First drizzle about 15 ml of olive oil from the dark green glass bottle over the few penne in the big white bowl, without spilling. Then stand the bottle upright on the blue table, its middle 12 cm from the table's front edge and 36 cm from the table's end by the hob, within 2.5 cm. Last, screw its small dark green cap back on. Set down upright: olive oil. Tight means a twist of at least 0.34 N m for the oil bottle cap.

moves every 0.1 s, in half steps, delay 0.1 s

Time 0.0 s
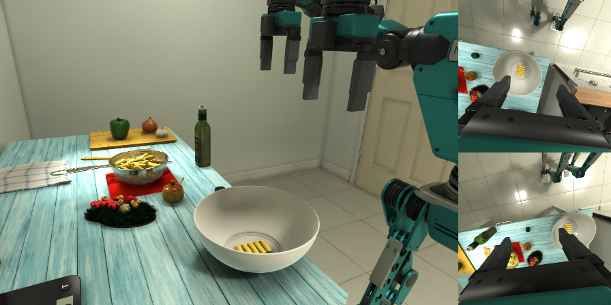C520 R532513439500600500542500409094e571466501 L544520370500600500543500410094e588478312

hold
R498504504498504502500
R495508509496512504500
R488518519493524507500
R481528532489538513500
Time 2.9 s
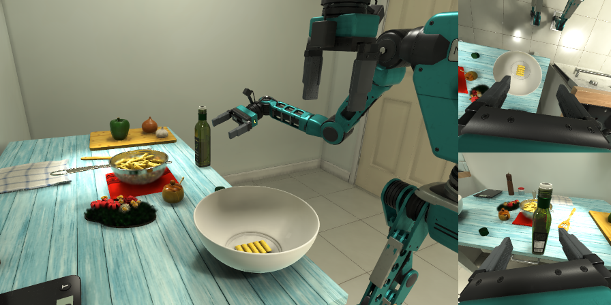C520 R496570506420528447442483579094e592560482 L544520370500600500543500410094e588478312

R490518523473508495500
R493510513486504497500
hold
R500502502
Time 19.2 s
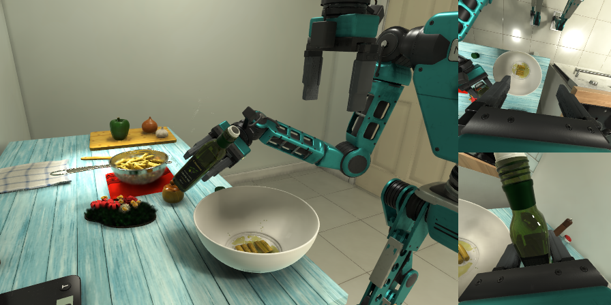C520 R485559394437523426434434536052e589571441 L544520370500600500543500410094e588478312

R507504529475514476500
R505506530476514478500
R505506530476512478500
R507504529475512476500e514502484
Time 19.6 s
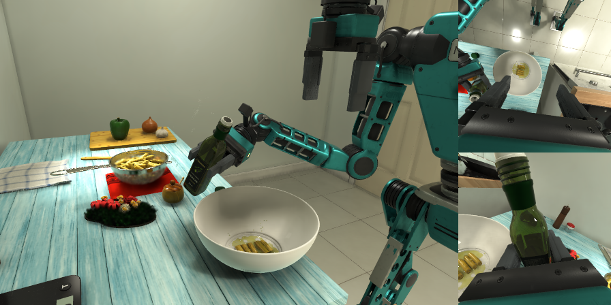C520 R487561401433521429428455554052e593572439 L544520370500600500543500410094e588478312

R507506529475514476500
R507508529475514476500
R505506530475514476500e513504513
R505506528476512478500e514504519
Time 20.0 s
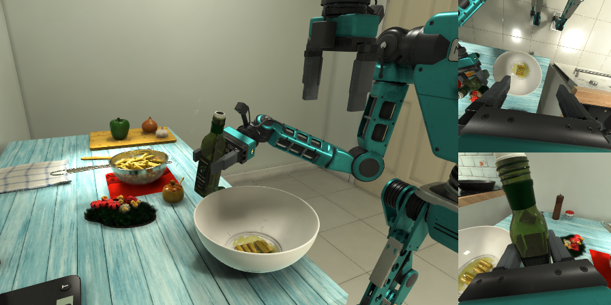C520 R488562407430521432429481567052e596572436 L544520370500600500543500410094e588478312

R504518524480510482500
R504532518486508485500
R503546510493506493500
R500554504498502498500
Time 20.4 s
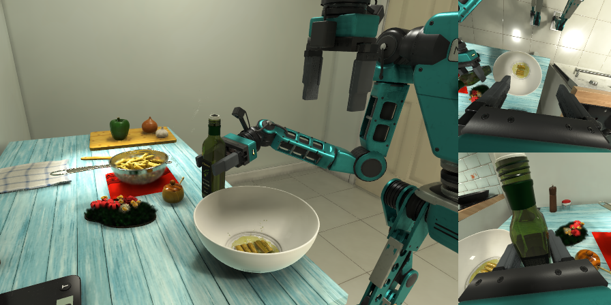C520 R489568412428521434432499574052e599573438 L544520370500600500543500410094e588478312

R500548500e507502513
R500534500e507502525
R502520500e504500520
R502510500
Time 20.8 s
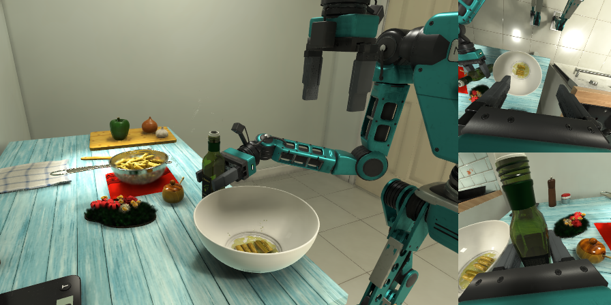C520 R489578412428521434433500574052e602573441 L544520370500600500543500410094e588478312

R500504500
hold
hold
R500502500500500500522
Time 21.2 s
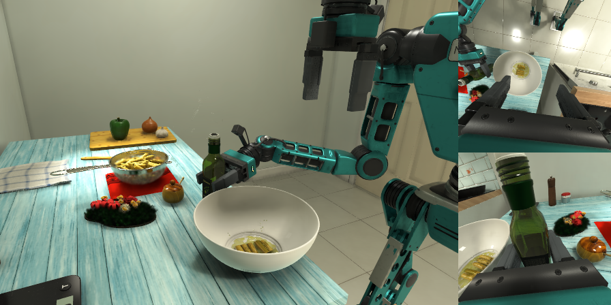C520 R489578412428521434433500574052e602573441 L544520370500600500543500410094e588478312

hold
hold
hold
hold
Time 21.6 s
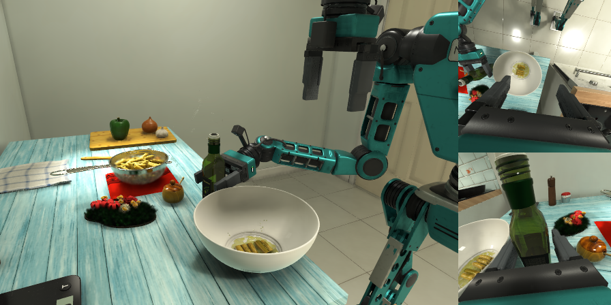C520 R489578412428521434433500574072e602573441 L544520370500600500543500410094e588478312

hold
hold
hold
R509498507
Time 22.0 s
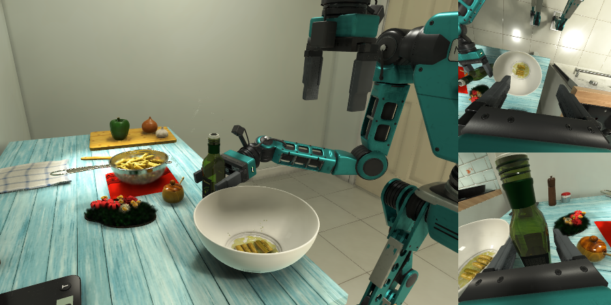C520 R489578412428521434433500574074e602573441 L544520370500600500543500410094e588478312

R520496518
R536492533
R547492545502502496482
R546498554509504489500
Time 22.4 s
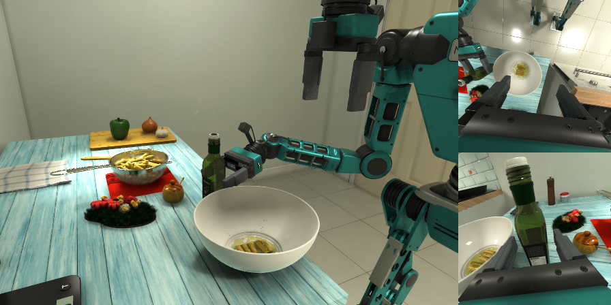C520 R495577417428521434433500574074e606573444 L544520370500600500543500410094e588478312

R540504554514506480500e529498525
R530514555521510470500
R520522554526516461500
R513524553530518459500
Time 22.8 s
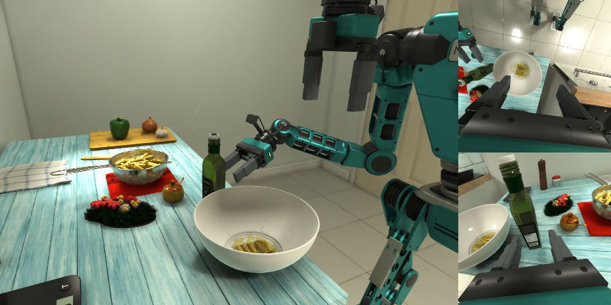C520 R503579430429542443438502579056e613573450 L544520370500600500543500410094e588478312

R509526551530516459500
R503526546528516459500e453498517
R500524540524516463500
R499516530519512472500
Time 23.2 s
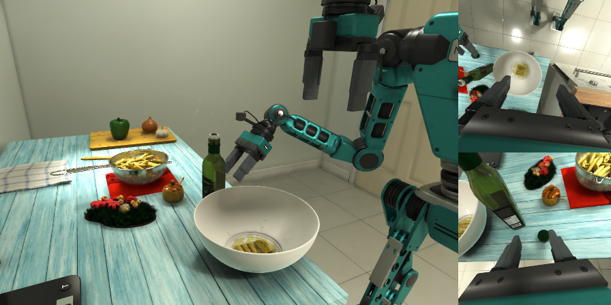C520 R504585440442573464449501586056e606572455 L544520370500600500543500410094e588478312

R500510520512506483500
R501504508505502491500
hold
R500500500
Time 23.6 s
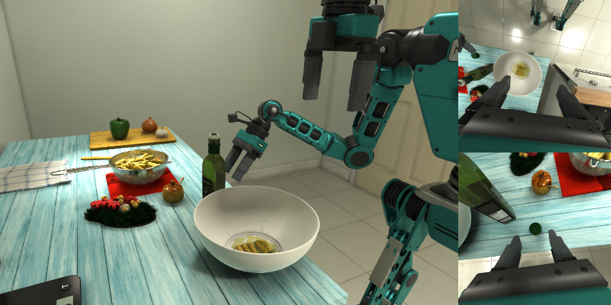C520 R504587444449582473453500589056e600571458 L544520370500600500543500410094e588478312

hold
hold
hold
hold
